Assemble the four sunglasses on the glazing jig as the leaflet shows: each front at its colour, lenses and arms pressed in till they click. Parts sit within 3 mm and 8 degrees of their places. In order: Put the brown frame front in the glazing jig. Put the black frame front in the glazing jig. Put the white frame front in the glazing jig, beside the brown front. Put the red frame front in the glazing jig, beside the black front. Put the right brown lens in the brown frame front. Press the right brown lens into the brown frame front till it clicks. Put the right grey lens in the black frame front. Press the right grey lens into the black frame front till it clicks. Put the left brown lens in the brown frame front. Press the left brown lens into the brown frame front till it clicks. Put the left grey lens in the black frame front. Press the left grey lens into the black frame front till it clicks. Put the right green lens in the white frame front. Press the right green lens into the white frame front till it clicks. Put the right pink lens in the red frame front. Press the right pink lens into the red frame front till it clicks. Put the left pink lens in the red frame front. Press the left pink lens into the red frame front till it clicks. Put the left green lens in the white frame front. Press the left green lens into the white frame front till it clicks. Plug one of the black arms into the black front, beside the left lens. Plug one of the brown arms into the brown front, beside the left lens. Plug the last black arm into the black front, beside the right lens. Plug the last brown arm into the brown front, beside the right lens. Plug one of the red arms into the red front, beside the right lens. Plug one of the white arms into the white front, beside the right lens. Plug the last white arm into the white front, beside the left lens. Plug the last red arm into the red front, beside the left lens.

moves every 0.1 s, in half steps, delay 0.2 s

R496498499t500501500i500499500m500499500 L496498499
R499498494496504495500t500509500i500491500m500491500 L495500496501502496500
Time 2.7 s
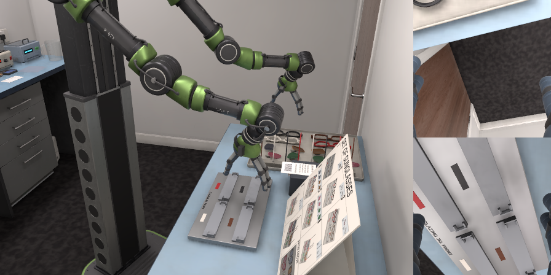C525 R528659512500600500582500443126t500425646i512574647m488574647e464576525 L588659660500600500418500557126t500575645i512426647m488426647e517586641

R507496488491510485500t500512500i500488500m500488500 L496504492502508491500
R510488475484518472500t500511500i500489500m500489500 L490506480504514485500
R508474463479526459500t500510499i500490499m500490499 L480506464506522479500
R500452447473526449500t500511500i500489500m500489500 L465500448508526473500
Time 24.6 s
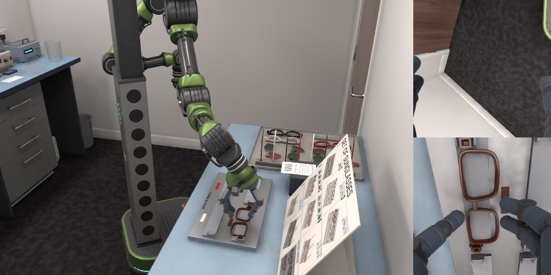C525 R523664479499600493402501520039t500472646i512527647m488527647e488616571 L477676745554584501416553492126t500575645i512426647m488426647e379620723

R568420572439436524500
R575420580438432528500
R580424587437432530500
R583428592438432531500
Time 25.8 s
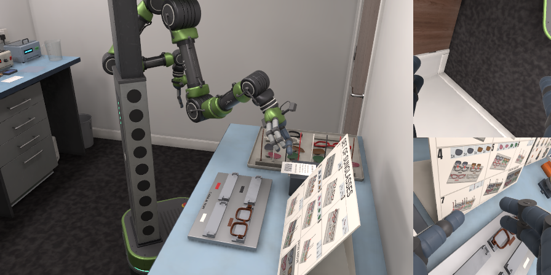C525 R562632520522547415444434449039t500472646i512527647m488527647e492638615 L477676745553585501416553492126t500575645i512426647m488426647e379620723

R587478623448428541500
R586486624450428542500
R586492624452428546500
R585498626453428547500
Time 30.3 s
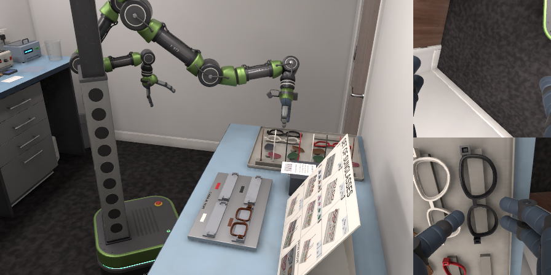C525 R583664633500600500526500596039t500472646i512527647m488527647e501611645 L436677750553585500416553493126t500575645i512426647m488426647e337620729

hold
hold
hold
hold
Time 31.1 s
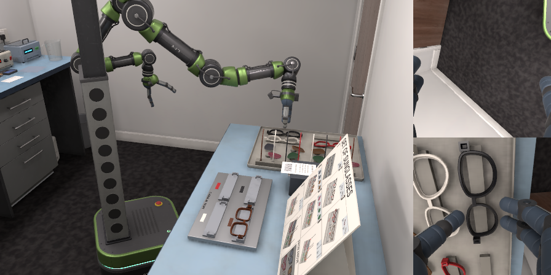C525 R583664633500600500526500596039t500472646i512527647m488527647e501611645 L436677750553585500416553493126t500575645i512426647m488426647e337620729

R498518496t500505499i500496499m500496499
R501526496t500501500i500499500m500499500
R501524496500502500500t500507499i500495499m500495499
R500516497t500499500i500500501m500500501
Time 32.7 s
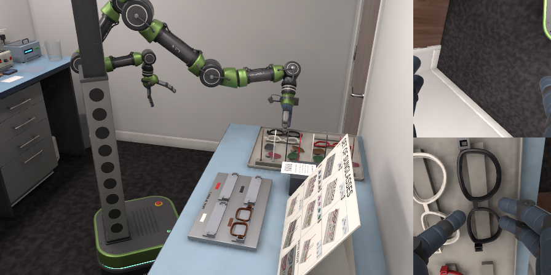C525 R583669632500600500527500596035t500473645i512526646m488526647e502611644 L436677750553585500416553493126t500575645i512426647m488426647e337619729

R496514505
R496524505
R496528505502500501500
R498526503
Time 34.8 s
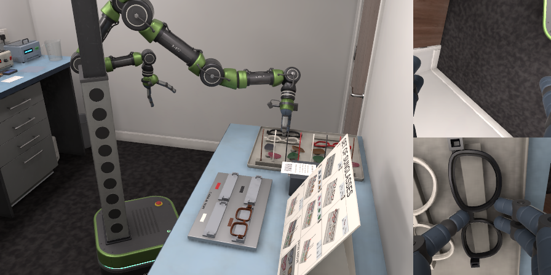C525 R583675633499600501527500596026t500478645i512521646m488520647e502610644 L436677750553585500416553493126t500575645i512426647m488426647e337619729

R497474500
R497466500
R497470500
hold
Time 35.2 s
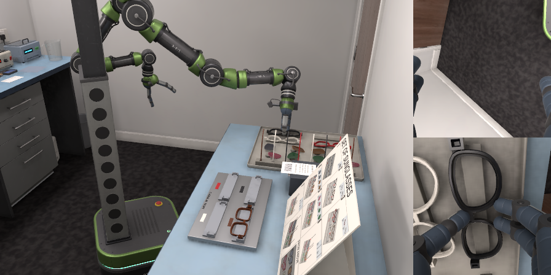C525 R583673633500600501527500596026t500478645i512521647m488520646e502611644 L436677750553585500416553493126t500575645i512426647m488426647e337619729

hold
hold
hold
R494484498499502494500
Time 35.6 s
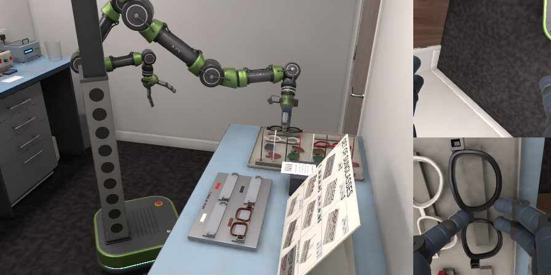C525 R583670633499600501527500596026t500478645i512521647m488520646e502611644 L436677750553585500416553493126t500575645i512426647m488426647e337619729

R488470496500508487500
R475464490503520470500
R457464484505534454500
R438468475508546438500
R426470468509554429500
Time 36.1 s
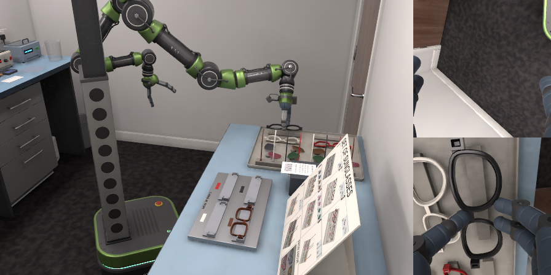C525 R581666632509600501533496594026t500478645i512521647m488520646e494619643 L436677750553585500416553493126t500575645i512426647m488426647e337619729

R418474462512558426500
R416476458515560425500
R416480455519560426500
R415482453521562427500
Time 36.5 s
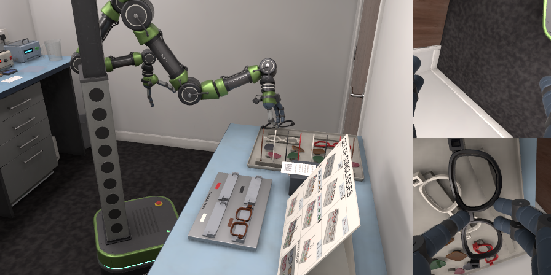C525 R571662627546589498553475581026t500478645i512521647m488520646e469634641 L436676750553585500416553493126t500575645i512426647m488426647e337620729

R416484448522562429500
R419486445522564429500
R421488442525564428500
R422490440526564430500
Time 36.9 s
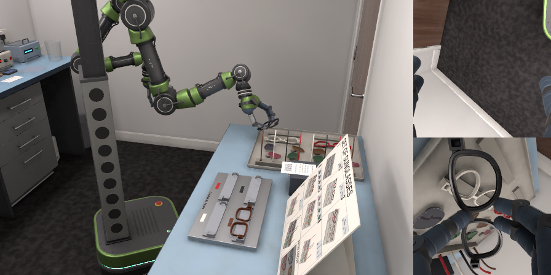C525 R559658619574565485560444556026t500478645i512521647m488520646e444642639 L436677750553585500416553493126t500575645i512426647m488426647e337620729

R426492435530564432500
R430492434531564433500
R434494432534564433500
R436494428536564434500
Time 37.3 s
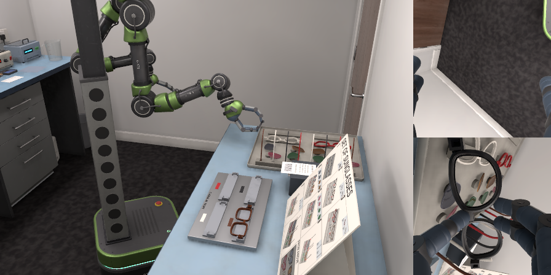C525 R547656609585537464548416526026t500478645i512521647m488520646e423642641 L436676750553584500416553493126t500575645i512426647m488426647e337620729

R442496425539564436500
R445496420542564439500
R451498417545566441500
R455498415547564443500
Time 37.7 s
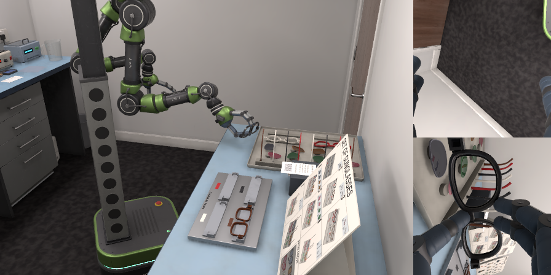C525 R537655596578517439518402495026t500478645i512521647m488520646e413640643 L436676750554584500416553493126t500575645i512426647m488426647e337620729

R461498412550564445500
R466498410551564446500
R472498408555564449500
R476498406558562451500
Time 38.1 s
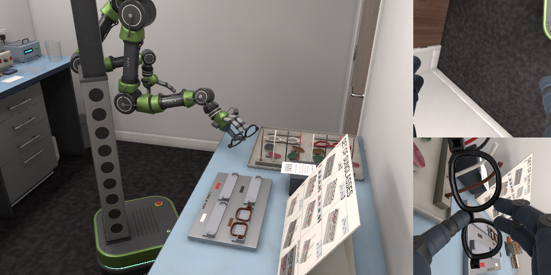C525 R530654582557515419480407469026t500478645i512521647m488520646e413640645 L436676750554584500416553493126t500575645i512426647m488426647e337620729

R483498404561562454500
R489498403563560458500
R493500404565560459500
R499500403565560462500
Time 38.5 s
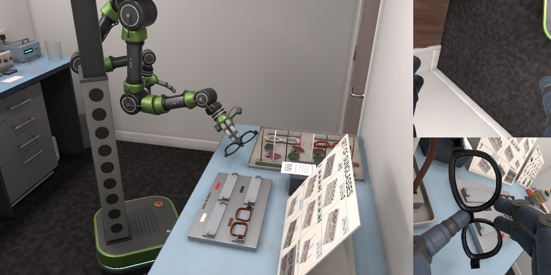C525 R526655566532531411444430456026t500478645i512521647m488520646e423642644 L436676750554584500416553493126t500575645i512426647m488426647e337620729

R503500404568560464500
R508502405570560465500
R511504407570560468500
R515506408570560471500
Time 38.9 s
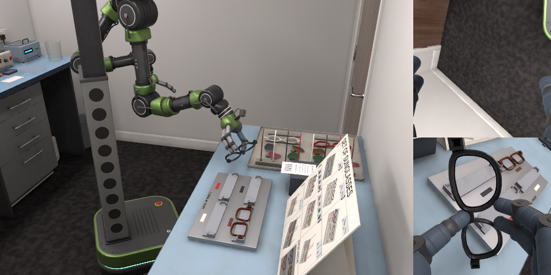C525 R525656551513558420418461459026t500478645i512521647m488520646e438642635 L436676750554584500416553493126t500575645i512426647m488426647e337620729

R517508409570560471500
R520510412571562474500
R522514416571562476500
R523518421570562478500
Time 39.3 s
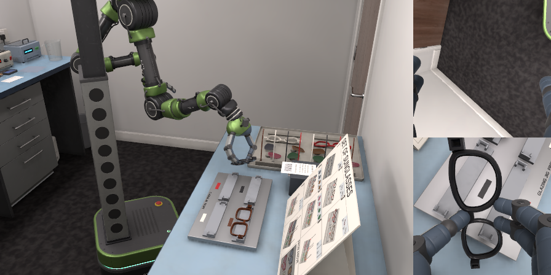C525 R527658537502584446403489480026t500478645i512521647m488520646e453637618 L436676750554584500416553493126t500575645i512426647m488426647e337620729

R521522433567560481500
R519526446559554485500
R514530463543540490500
R509534479525524494500
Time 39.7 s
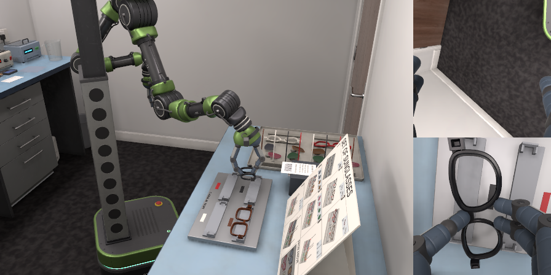C525 R531662525500598482401502513026t500478645i512521647m488520646e462628601 L436676750553584500416553493126t500575645i512426647m488426647e337620729

R503526492
R500514500504504498500
hold
hold
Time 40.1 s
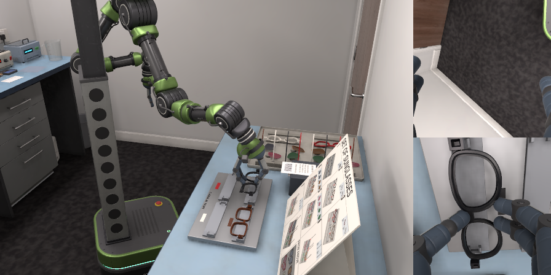C525 R533667522501600497404502527026t500478645i512521647m488520646e464625596 L436676750553584500416553493126t500575645i512426647m488426647e338620728

hold
R501508498
R501516498
R503522500500498500500
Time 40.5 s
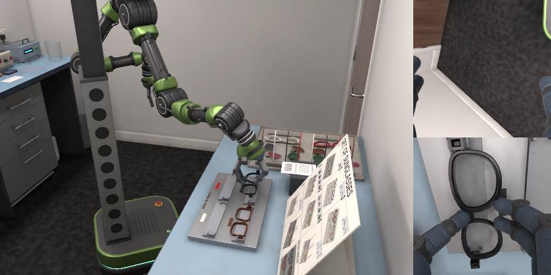C525 R533668522502600498404502527026t500478645i512521647m488520646e464625596 L436676750553585500416553493126t500575645i512426647m488426647e337620729

R502520501
R500514500
R499506502
Ri500495498m500497500
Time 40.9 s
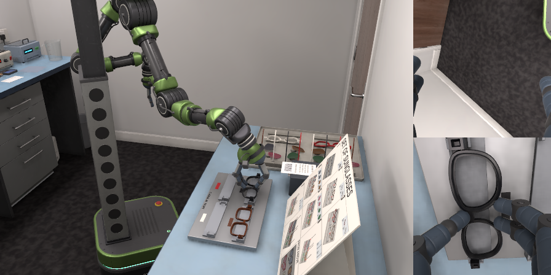C525 R534672521502600498404502526026t500478645i512521647m488520646e464625596 L436676750553585500416553493126t500575645i512426647m488426647e338620729

hold
hold
Rt500503499i500497499m500498499
Rt500499500i500500501m500500499
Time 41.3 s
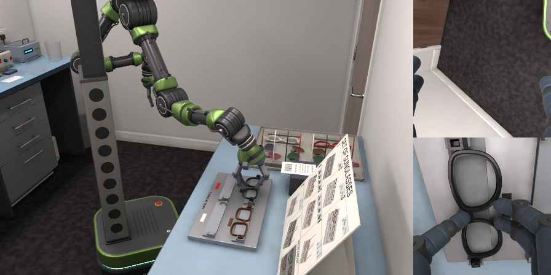C525 R534672521502600498404502526026t500478645i512521646m488520647e464625596 L436676750553585500416553493126t500575645i512426647m488426647e338620729

Rt500498500i500502500m500501499
Rt500497500i500503500m500503500
Rt500497500i500503500m500504500
Ri500503500
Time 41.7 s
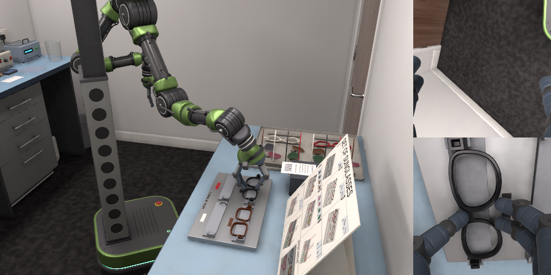C525 R534672521502600498404502526029t500476645i512523647m488522646e464625596 L436676750553585500416553493126t500575645i512426647m488426647e337620729

Rm500502500
Rm500502500
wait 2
R499488502
R499474502
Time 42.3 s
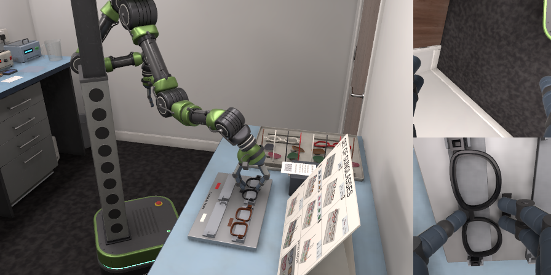C525 R534672521502600498404502526035t500474645i512525647m488526647e464625596 L436676750553585500416553493126t500575645i512426647m488426647e338620729

R495464506495494504500
R491464515484482508500
R484470531471466515500
R478476549457450523500
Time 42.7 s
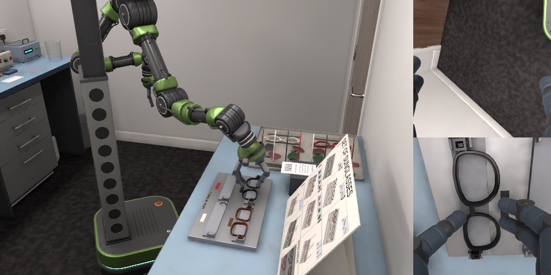C525 R533668522500600495403502523035t500474645i512526647m488526647e464625597 L436676750553585500416553493126t500575645i512426647m488426647e338620729

R474482563451438528500
R472484572447430533500
R471486576447428533500
R475488579446426534500
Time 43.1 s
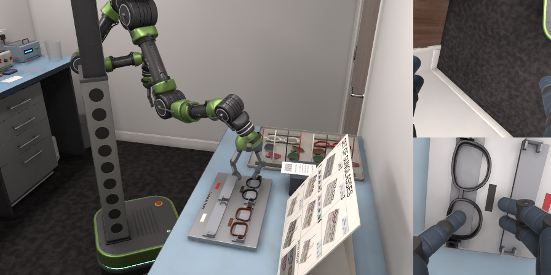C525 R529664530493595469401490493035t500473645i512526647m488526647e460632608 L436676750553585501416553493126t500575645i512426647m488426647e337620729

R476492580448426535500
R479492583448426535500
R483494585450426535500
R487494586452426536500
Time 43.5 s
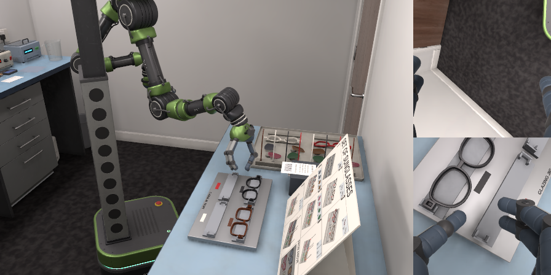C525 R526663541495579440415465461035t500473645i512526647m488526647e451639622 L436676750553585501416553493126t500575645i512426647m488426647e337620729

R491494584454424537500
R495494582454424537500
R498496582455424539500
R502498580457424540500
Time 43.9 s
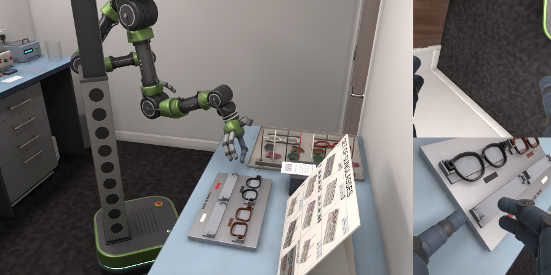C525 R524661554511561422445438444035t500473645i512526647m488526647e440642634 L436676750553585500416553493126t500575645i512426647m488426647e337620729

R507498579458422541500
R513498578460422542500
R517498576461422544500
R521498574463422545500
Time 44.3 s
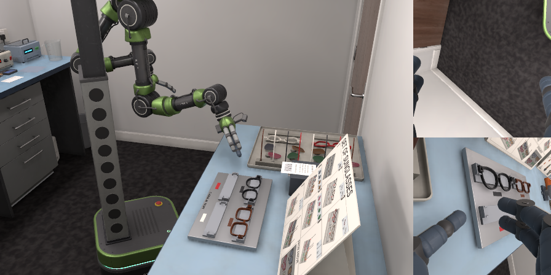C525 R526661567534546418486417447035t500473645i512526647m488526647e430642640 L436676750553584500416553493126t500575645i512426647m488426647e337620729

R525500575466420544500
R531498572467420546500
R536500571471422548500
R542498567472422549500
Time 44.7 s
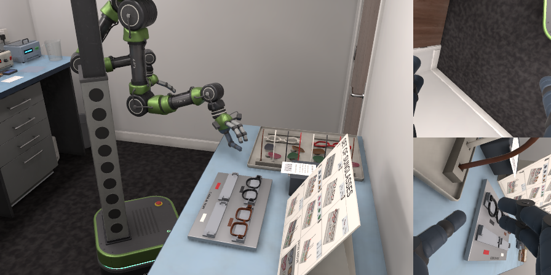C525 R530660579557542430527409468035t500473645i512526647m488526647e425642642 L436676750553584500416553493126t500575645i512426647m488426647e337620729

R547498567474422550500
R551498565474422553500
R556498561476422555500
R562500560477422556500
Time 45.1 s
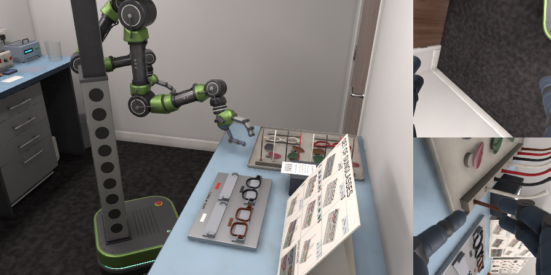C525 R538660590570551451559419500035t500473645i512526647m488526647e430642640 L436676750554584500416553493126t500575645i512426647m488426647e337620729

R566500558482424557500
R570500556483424558500
R574500555485424559500
R579500551485424562500
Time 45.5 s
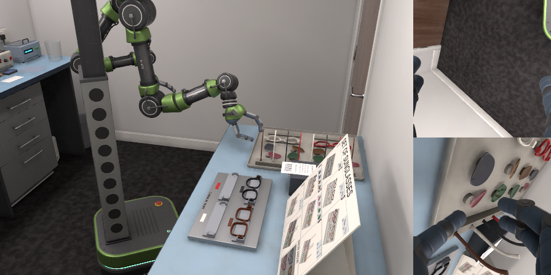C525 R548661600568568474572442538035t500473645i512526647m488526647e444642637 L436676750554584500416553493126t500575645i512426647m488426647e337620729

R581502549487426563500
R585502547487428563500
R585504543488428564500
R587506541490430565500
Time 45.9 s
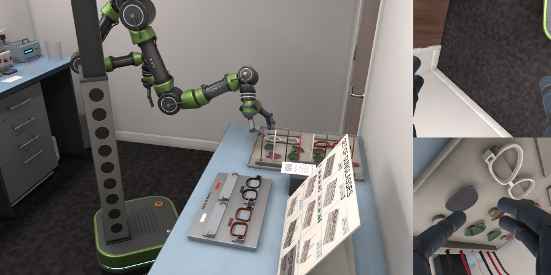C525 R561662609548588492565471570035t500473645i512526647m488526647e465636636 L436676750553584500416553493126t500575645i512426647m488426647e337620729

R582508535493432565500
R571510529494438564500
R553516520495450552500
R530526513497468533500
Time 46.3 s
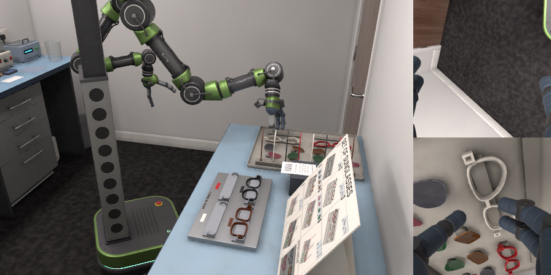C525 R574664615515599500540494592035t500473645i512526647m488526647e488623636 L436677750553585500416553493126t500575645i512426647m488426647e337620729

R512528507
R503520502
hold
hold
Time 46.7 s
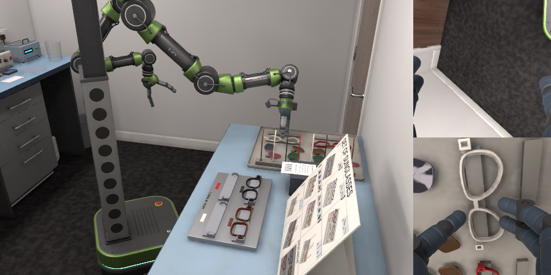C525 R578669616500600500527500596035t500473645i512526647m488526647e497616637 L436677750553585500416553493126t500575645i512426647m488426647e337619729

hold
hold
R497506500
R496514502t500506499i500495499m500495499
R496524502501500498500t500502500i500498500m500498500
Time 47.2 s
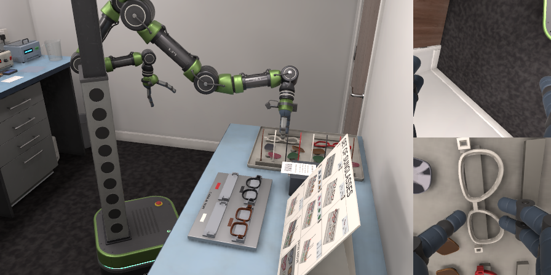C525 R578669616500600500527500596035t500473645i512526647m488526647e497616637 L436677750553585500416553493126t500575645i512426647m488426647e337620729

R498526503t500508498i500493498m500493498
R496526502t500499501i500501501m500500501
R496520502t500498501
R497512500i500503501
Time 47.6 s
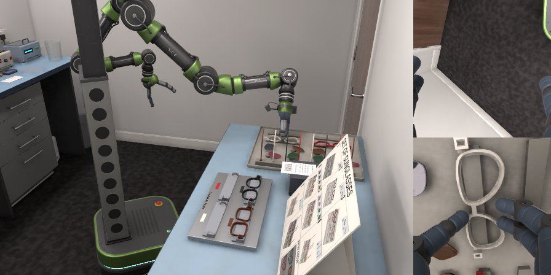C525 R578673617500600500527500596025t500479644i512521646m488521646e496616637 L436677750553585500416553493126t500575645i512426647m488426647e337620729

Ri500501500m500501500
hold
hold
Rt500504500i500496500m500495500
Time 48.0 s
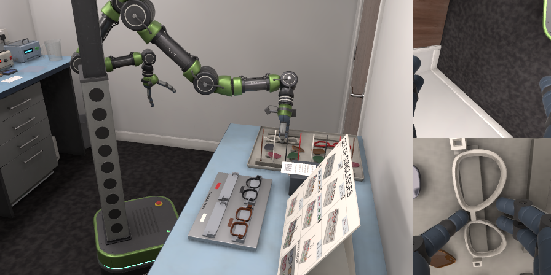C525 R578675617501600500527499596031t500476645i512523647m488523647e496616637 L436677750553585500416553493126t500575645i512426647m488426647e337620729

Rt500505500i500495500
Rt500502500i500495500m500495500
Rt500499500i500495500m500495500
Rt500503499i500499499m500498499
Rt500507498i500497499m500497499
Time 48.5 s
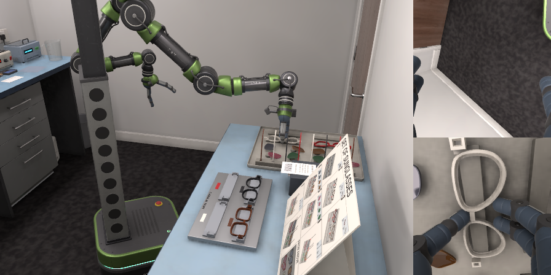C525 R578675616501600500527499596024t500477646i512519647m488519647e496616637 L436676750553585500416553493126t500575645i512426647m488426647e337620729

Rt500508498
R499494502
R498488503i500497499m500497499
R498476503
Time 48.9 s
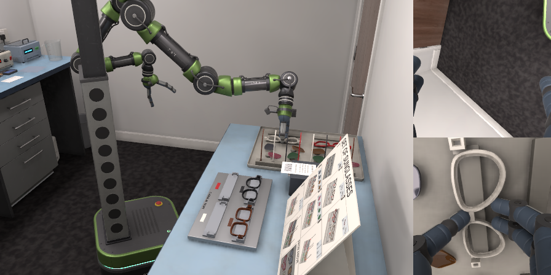C525 R578675616500600500527500596022t500479645i512518646m488518646e496616637 L436677750553585500416553493126t500575645i512426647m488426647e337620729

R497466500i500496499m500496499
R497470500
hold
R497490500
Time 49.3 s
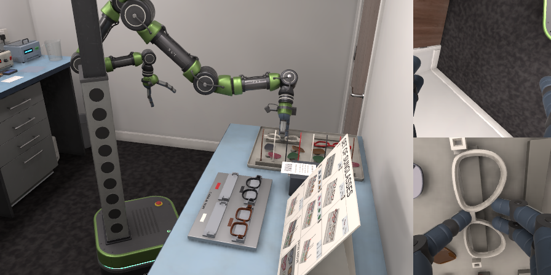C525 R578672617501600500527499596022t500480645i512518646m488518647e496617637 L436677750553585500416553493126t500575645i512426647m488426647e337620729

hold
hold
hold
R492488497501504496500
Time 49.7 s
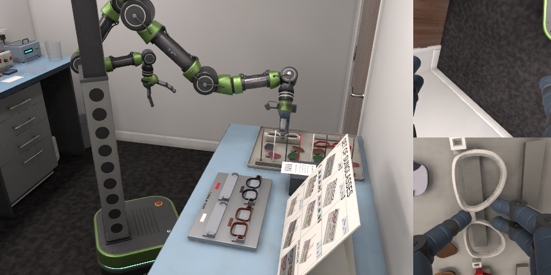C525 R578670617501600500527499596022t500480645i512518646m488518647e496617637 L436677750553585500416553493126t500575645i512426647m488426647e337620729

R482478494501512488500
R459474481505528474500
R435474470506546459500
R410480456509560449500
